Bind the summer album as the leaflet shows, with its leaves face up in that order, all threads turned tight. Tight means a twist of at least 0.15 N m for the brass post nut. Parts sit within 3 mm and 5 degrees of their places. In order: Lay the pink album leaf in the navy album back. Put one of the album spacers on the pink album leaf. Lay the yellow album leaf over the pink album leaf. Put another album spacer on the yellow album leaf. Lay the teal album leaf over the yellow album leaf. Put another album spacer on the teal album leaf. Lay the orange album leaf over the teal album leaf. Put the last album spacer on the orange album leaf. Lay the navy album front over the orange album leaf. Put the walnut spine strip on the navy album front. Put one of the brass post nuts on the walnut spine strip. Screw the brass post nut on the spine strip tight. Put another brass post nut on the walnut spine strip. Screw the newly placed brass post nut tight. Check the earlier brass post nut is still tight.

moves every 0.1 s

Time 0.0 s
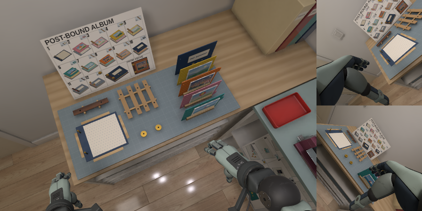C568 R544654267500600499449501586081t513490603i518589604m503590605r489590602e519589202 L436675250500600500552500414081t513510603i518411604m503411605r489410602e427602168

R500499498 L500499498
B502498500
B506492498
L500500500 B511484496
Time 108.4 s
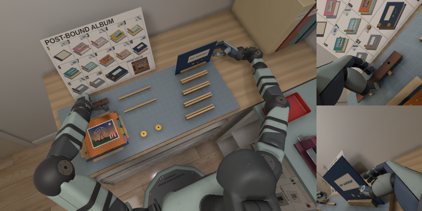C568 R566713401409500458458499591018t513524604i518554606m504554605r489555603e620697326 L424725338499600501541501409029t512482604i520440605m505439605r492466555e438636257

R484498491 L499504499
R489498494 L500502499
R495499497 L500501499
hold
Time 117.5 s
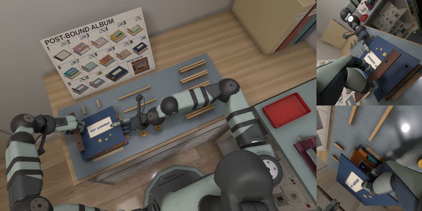C568 R456715313401501486500600505000t512534604i517545606m503545605r489546603e566679335 L421703303499600501409500459021t513477604i519444605m506444605r492464549e432632234

hold
hold
R502500500501500500500 Lm499503499r500500499
hold
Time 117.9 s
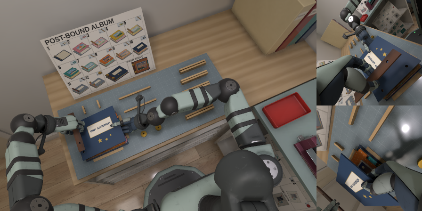C568 R456715313401501486501600505000t512534604i517545606m503545605r489546603e566679335 L421703303499600501409500459021t513477604i519444605m506444605r492464549e432632234

R503501500
R503502499
R502502499
R502501499
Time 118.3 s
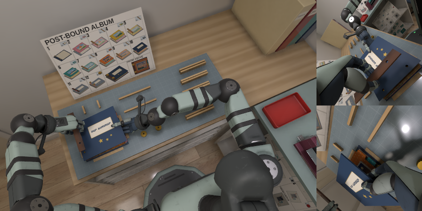C568 R456716313401501486501600506000t512534604i517545606m503545605r489546603e566680336 L421703303499600501409500459021t513477604i519444605m505444605r492464548e432632234

R501502500
R501503500
R501502499
R502502499
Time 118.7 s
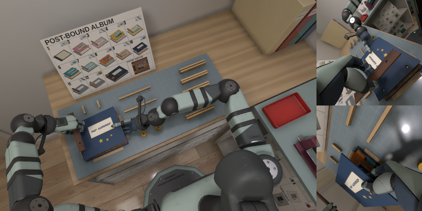C568 R456718313401501486501600505000t512534604i517545606m503545605r489546603e566681336 L421703303499600501409500459021t513477604i519444605m505444605r492464548e432632234

hold
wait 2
R501499500
Lt500493498
R500499499
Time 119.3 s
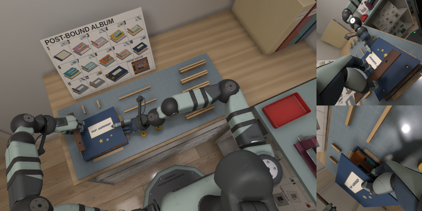C568 R456718313401501486501600505000t512534604i517545606m503545605r489546603e566681336 L421703303499600501409500459020t513477604i519444605m505444605r492464548e432632234

hold
R501500499
hold
hold
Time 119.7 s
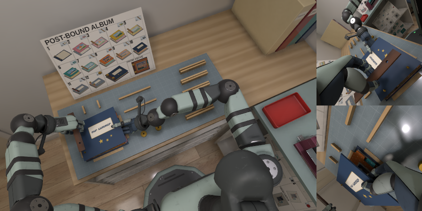C568 R456718312401501486501600505000t512534604i517545606m503545605r489546603e566681335 L421703303499600501409500459020t512477604i519444605m505444605r492464548e432632234

R502500500
hold
hold
hold
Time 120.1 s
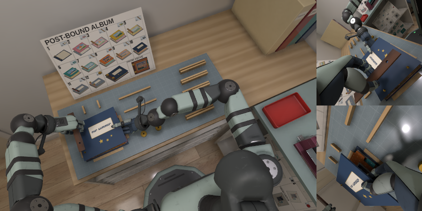C568 R456719313401501486501600505000t512534604i517545606m503545605r489546603e566681335 L421703303499600501409500459020t512477604i519444605m505444605r492464548e432632234

R502498500501501499500
R502496500502501497500
Lt499494499
hold
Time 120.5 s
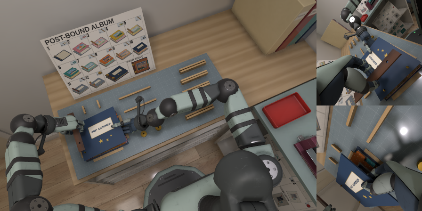C568 R456718313401505487504600507000t512534604i517545606m503545605r489546603e565679335 L421703303499600501409500459020t512477604i519444605m505444605r492464548e432632234

R503499500
hold
hold
R503499500501498498500t501508497i500495498m500498499
